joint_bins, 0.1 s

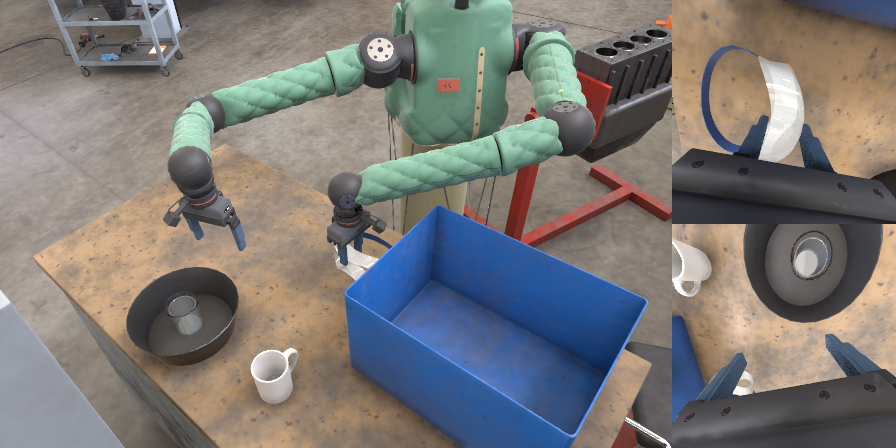R joints 54 78 -37 95 -92 107 -139, 677 -696 235, -1 7 -100, -47 -88 -6, 110. L joints 96 -11 -101 82 -83 79 -46, 632 -394 98, 0 0 -100, 68 -73 0, 43. Torso joints 708. Camera 1543 -426 1035, -74 0 -67, 6 100 -7

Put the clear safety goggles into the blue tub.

128 128 128 128 128 128 128 255 132 129 132 128 132 132 127 78 128
